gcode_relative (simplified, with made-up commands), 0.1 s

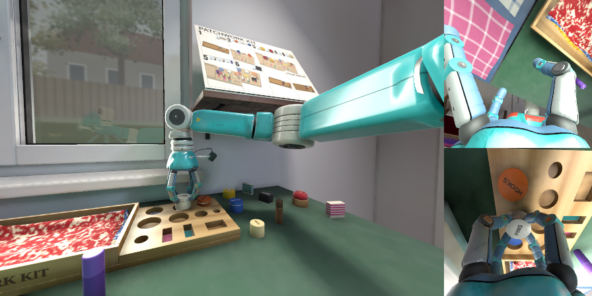R 548 -207 839, -1 -1 -100, -51 86 -1, 35, tips 0 -22 123, 24 0 122, 0 26 123, -25 0 123. L 441 251 968, 0 1 -100, 88 -47 0, 67, tips 0 40 124, 96 0 109, 0 -40 123, -96 0 109. Base. Head -36 2. Camera 152 -53 987, 81 -59 -4, -59 -81 0

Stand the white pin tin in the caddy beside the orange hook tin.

T1 G91 G1 X2.7 Y0.4 Z-0.4 A0.0 B0.0 C0.0 S20.0
T2 G91 G1 X0.0 Y0.0 Z0.0 A0.0 B0.0 C0.0 S66.2
